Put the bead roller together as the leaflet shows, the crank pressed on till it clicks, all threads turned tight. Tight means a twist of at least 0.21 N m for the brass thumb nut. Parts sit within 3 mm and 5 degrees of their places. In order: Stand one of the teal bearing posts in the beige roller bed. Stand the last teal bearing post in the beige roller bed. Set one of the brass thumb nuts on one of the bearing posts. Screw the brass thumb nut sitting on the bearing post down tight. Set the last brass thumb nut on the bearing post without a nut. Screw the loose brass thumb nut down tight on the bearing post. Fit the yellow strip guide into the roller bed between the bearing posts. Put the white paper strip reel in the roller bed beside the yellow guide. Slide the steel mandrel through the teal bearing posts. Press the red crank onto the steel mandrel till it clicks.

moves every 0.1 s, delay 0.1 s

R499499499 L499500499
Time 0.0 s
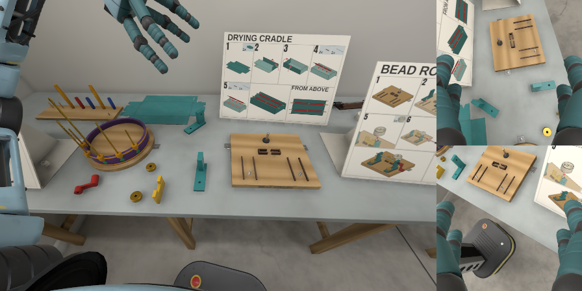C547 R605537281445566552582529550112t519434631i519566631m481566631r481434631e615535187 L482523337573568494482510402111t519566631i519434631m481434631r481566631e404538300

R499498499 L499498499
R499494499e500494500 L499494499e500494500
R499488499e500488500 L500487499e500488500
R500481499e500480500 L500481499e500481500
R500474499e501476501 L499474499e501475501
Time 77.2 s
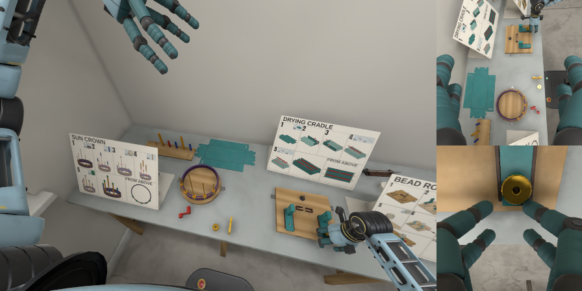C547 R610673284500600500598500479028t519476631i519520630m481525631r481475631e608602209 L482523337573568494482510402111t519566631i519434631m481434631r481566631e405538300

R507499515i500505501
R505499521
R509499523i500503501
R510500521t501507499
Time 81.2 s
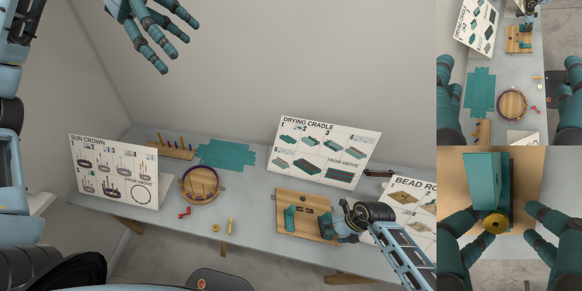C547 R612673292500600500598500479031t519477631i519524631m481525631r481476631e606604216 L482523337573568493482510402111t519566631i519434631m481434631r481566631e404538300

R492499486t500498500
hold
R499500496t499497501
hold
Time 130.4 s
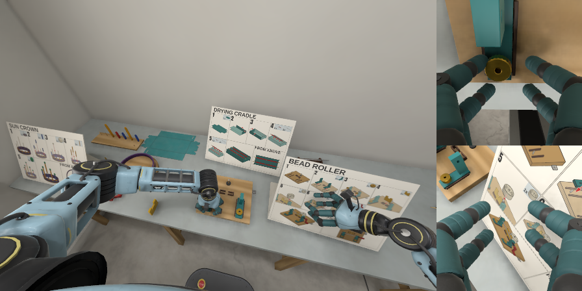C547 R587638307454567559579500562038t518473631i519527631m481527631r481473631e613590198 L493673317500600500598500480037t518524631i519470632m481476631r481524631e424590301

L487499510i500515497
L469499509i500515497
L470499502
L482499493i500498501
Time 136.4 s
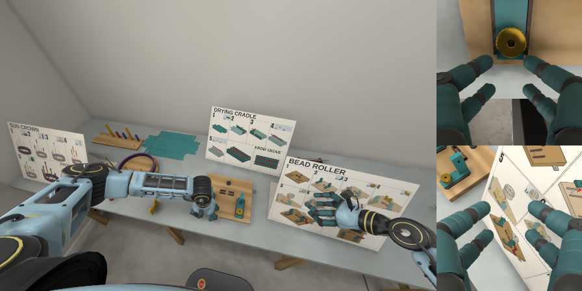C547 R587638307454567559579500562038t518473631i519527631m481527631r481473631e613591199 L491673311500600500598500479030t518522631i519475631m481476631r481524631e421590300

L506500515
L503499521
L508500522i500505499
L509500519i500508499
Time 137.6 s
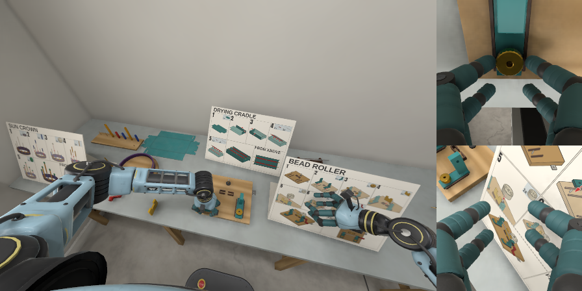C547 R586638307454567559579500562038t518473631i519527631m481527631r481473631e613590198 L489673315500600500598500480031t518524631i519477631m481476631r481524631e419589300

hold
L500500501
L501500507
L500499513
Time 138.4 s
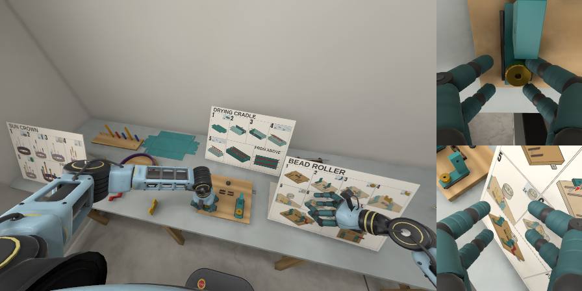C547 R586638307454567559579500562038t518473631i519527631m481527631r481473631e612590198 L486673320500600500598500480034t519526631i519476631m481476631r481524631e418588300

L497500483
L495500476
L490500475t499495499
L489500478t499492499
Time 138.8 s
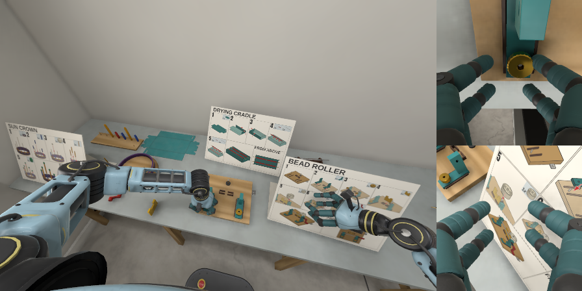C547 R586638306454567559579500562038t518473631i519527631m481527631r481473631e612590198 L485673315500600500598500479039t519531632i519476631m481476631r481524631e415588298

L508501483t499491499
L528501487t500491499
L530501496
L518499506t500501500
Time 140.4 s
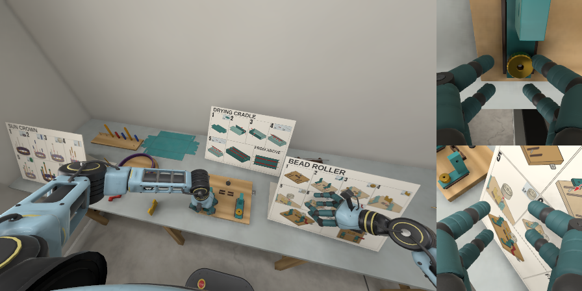C547 R586638306454567559579500562038t518473631i519527631m481527631r481473631e612590198 L485673316500600501598500480038t519530632i519476631m481476631r481524631e416588299

L507500482t499491499
L528500487t500492499
L531500496
L519500506t500501500
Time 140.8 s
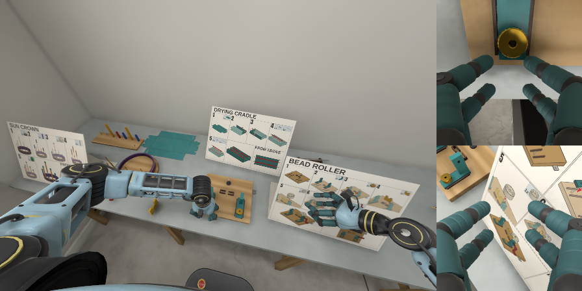C547 R587638307454567559579500562038t518473631i519527631m481527631r481473631e613591199 L491673311500600500598500479030t518522631i519476631m481476631r481524631e421591299

L507499515t500503500
L503499521
L507499523i500505499
L510500520i500508499
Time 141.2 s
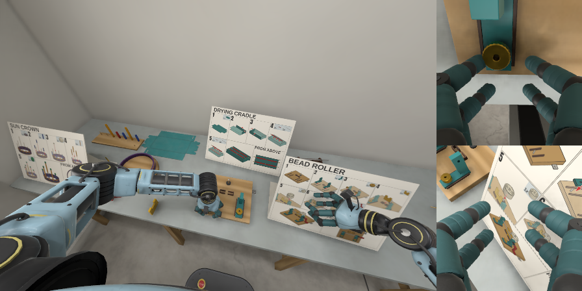C547 R587638307454567559579500562038t518473631i519527631m481527631r481473631e613591199 L493673317500600500598500480040t518525631i519468632m481476631r481524631e424591301

L500500513i500510498
L487499505i500511498
L482499494i500510498
L484499486501498500500i500503499
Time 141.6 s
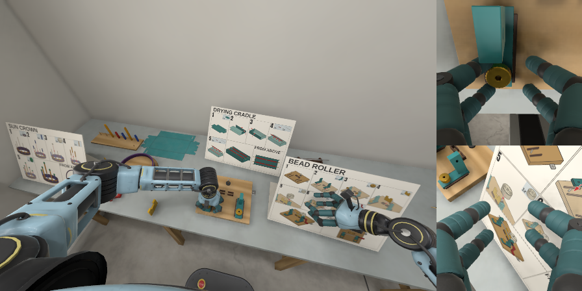C547 R586638307454567559579500562038t518473631i519527631m481527631r481473631e612590198 L490673319500600500598500480030t518525631i519478630m481476631r481524631e421590300

L493500486500487500500i500498500
L500500491500474500500i500497501
L505500496500463500500i500497501
L506500499500461500500e505506497
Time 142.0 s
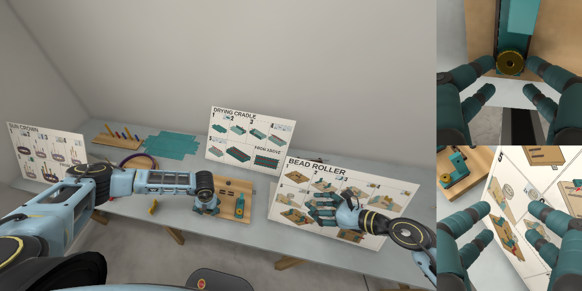C547 R586638307454567559579500562038t518473631i519527631m481527631r481473631e613590198 L490673316500600500600500502032t518525631i519476631m481476631r481524631e420591299

L504500499500471500500
L502500499500483500500
hold
hold
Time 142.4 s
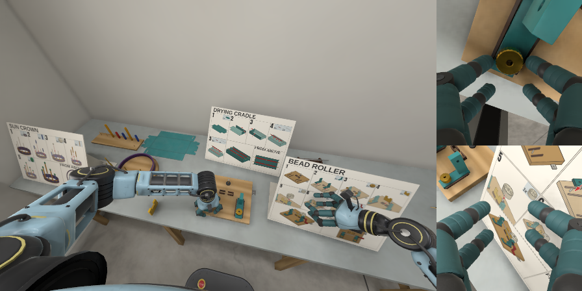C547 R586638307454567559579500562038t518473631i519527631m481527631r481473631e612591198 L491674316499600500596500528032t518525631i519476631m481476631r481524631e421593298

hold
hold
Lt500495500i500505500m500505500r500495500
hold
Li500505500m500505500r500495500
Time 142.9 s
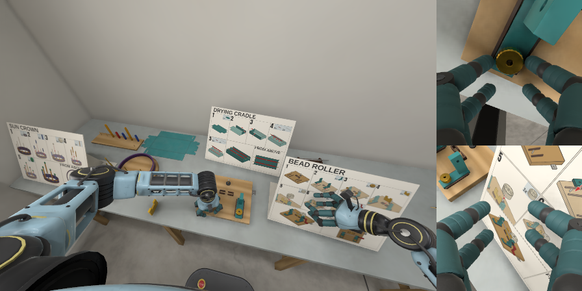C547 R586638307454567559579500562038t518473631i519527631m481527631r481473631e612591198 L491674315499600500596501528026t518521631i519478631m481478631r481521631e421593298

Lt500495500i500505500m500505500r500495500
Lt500501500i500501500m500505500r500495500
Lt500501500m500505500r500495500
Lm500505500r500495500
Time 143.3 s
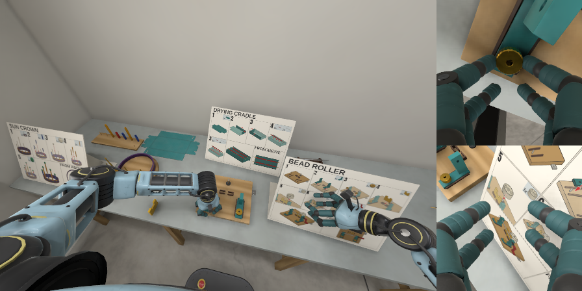C547 R586638307454567559579500562038t518473631i519527631m481527631r481473631e612591198 L491674316499600500596501528025t518521631i519480632m481484631r481516631e421593298

Lm500505500r500495500
Lm500505500r500495500
Lm500505500r500495500
Lm500505500r500495500
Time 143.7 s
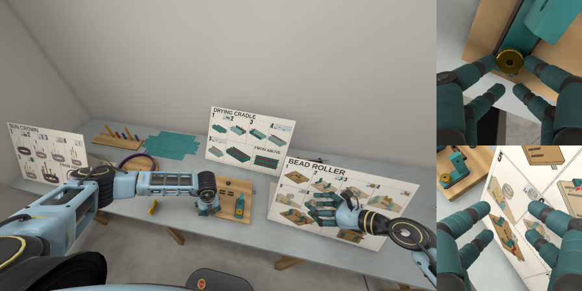C547 R586638307454567559579500562038t518473631i519527631m481527631r481473631e612591198 L491674316499600500596501528025t518522631i519480631m481489631r481511631e421593298

Lm500505500r500495500
Lm500505500r500495500
Lt500495498i500509497m500507497r500493497
Lt500484494i500524490m500520488r500479488
Lt500475489i500536480m500532477r500468476
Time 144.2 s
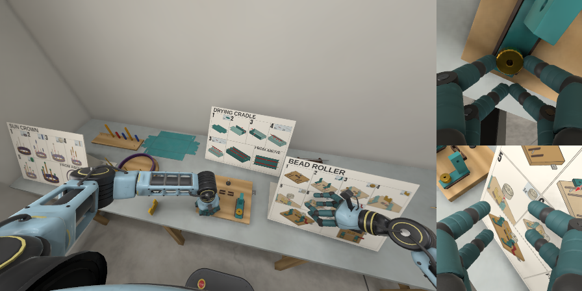C547 R586638307454567559579500562038t518473631i519527631m481527631r481473631e613591198 L491674315499600500596501528021t518519630i519482631m481495630r481505631e421593298

Lt500474487i500538476m500534473r500466472
Li500538476r500466473
Lt500475488
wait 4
L499498500
hold
hold
L498497499500509499500
L497497499501517499500
L496497499501523499500
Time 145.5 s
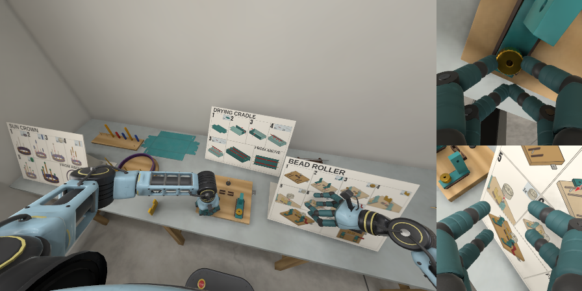C547 R586638307454567559579500562038t518473631i519527631m481527631r481473631e612591198 L491674315500600500597500524020t518518630i519482631m481495630r481505630e421592298

L495497499501525499500
L495497500500526499500
L495497500500526500500
L495497500500526500500
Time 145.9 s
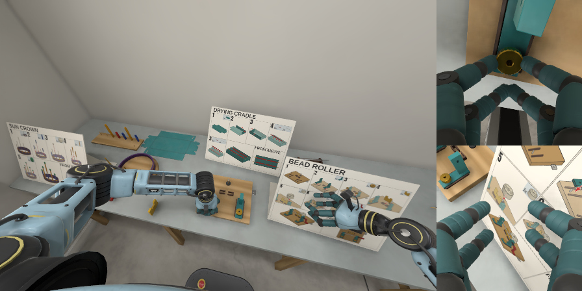C547 R586638307454567559579500562038t518473631i519527631m481527631r481473631e612591198 L489674315500600500600500497020t518518630i519482631m481495630r481505630e420590299

L496497501501526500500
L496497501501527500500
L496497501501527499500
L496497501500527499500
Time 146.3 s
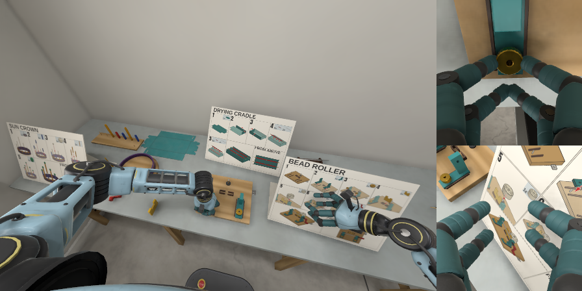C547 R586638307454567559579500562038t518473631i519527631m481527631r481473631e613591198 L488674315500600500595500468020t519518630i519482631m481495630r481505630e419589300

L496497502500525499500
L497497501500518500500
hold
L499497500501505500500
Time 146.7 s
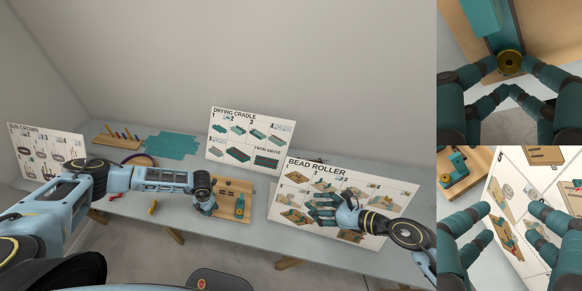C547 R586638307454567559579500562038t518473631i519527631m481527631r481473631e613591198 L487674316500600499585499447020t519519630i519482631m481495630r481505630e419587301

hold
hold
hold
L499498500500508499500
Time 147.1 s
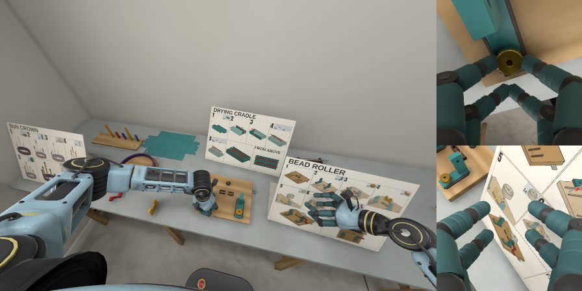C547 R586638307454567559579500562038t518473631i519527631m481527631r481473631e613591198 L487674316500600500583500445020t519519630i519482631m481495630r481505630e419587301

L498498501500515499500
L497498502500520499500
L497498502500522500500
L497498503501523500500
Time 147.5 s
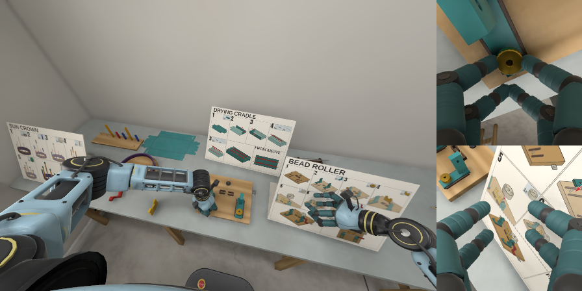C547 R586638307454567559579500562038t518473631i519527631m481527631r481473631e613591198 L486674317500600499572499431020t519519630i519482631m481495630r481505630e419586302

L498497504501523499500i501539476
L499498505501522499500
L500498505500521499500
L501498504500516500500
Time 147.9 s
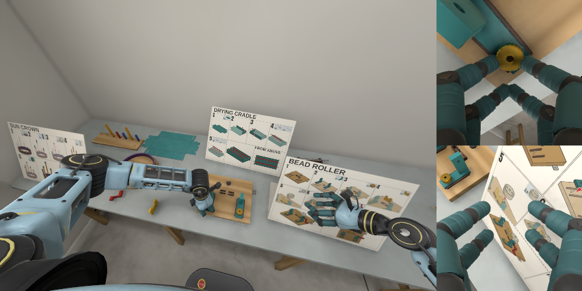C547 R587638307454567559579500562038t518473631i519527631m481527631r481473631e613591199 L485674318500600499554499416018t519518630i519483631m481495630r481505630e419585303

hold
hold
hold
Li500535477
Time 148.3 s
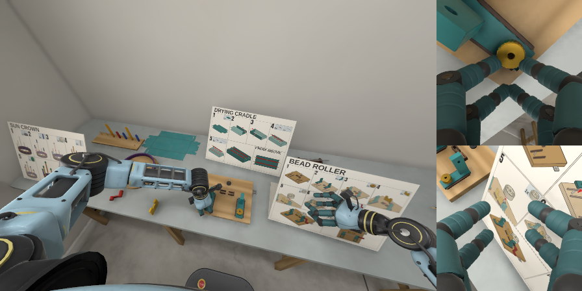C547 R587638307454567559579500562038t518473631i519527631m481527631r481473631e614591199 L485674318499600499547499412015t517517629i519485630m481495630r481505630e419584303

L506498502501500499500
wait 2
Lt501488495i500519491m500519489r500481489
Lt500501500i500501500m500499500r500499500
Lt500502500i500498500m500498500r500502500
Lt500503500i500497500m500496500r500504500
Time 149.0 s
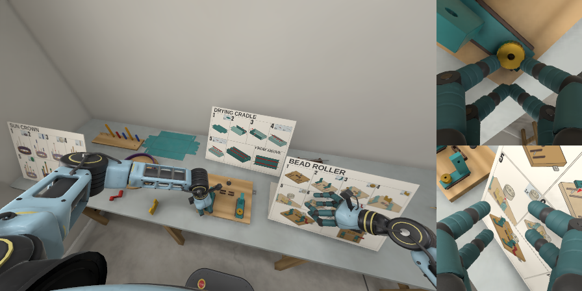C547 R587638307454567559579500562038t518473631i519527631m481527631r481473631e613591199 L485673318500600499547500411021t517520630i519482631m481493631r481506631e419584303

Lt501508500i500492499m500486500r500515500
L501499499t501509500i500492499m500484500r500517500
Lt501509501i500493500m500486501
Lt501502501i500498500m500491500r500509500
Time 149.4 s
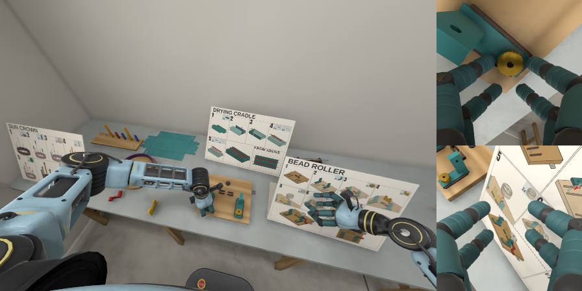C547 R586638307454567559579500562038t518473631i519527631m481527631r481473631e612591198 L485673318500600500547500412038t518529630i519475630m481479631r481521631e418584303

Lt501496501
hold
Lm500499500
Lt500499500
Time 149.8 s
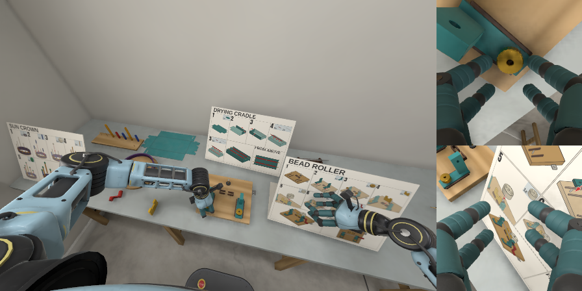C547 R586638307454567559579500562038t518473631i519527631m481527631r481473631e612591198 L485673318500600500547500412034t519525631i519475631m481475631r481525631e418584303

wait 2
L500500499500495500500
L501500498500486499500
L502500496500473499500
L503500495500462499500
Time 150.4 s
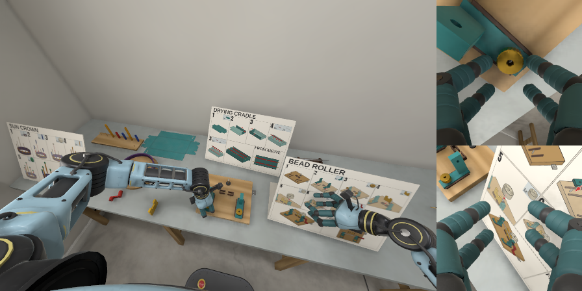C547 R586638307454567559579500562038t518473631i519527631m481527631r481473631e612591198 L486673318500600499554499416034t519525631i519475631m481475631r481525631e418585302

L504500494500453500500
L506500494500449500500
L507500495500448500500
L508500496500448500500
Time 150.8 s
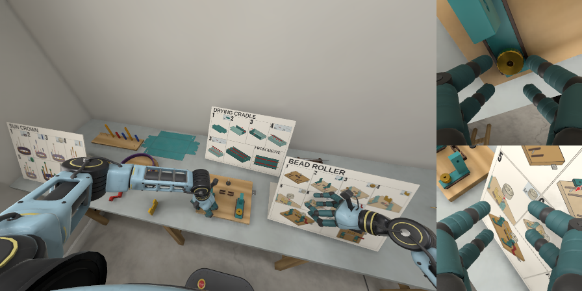C547 R586638307454567559579500562038t518473631i519527631m481527631r481473631e613591198 L487673317501600500585499447034t519525631i519475631m481475631r481525631e418587301

L507500497500447500500
L507499499501447500500
L506499500501456500500
L504500500501472500500
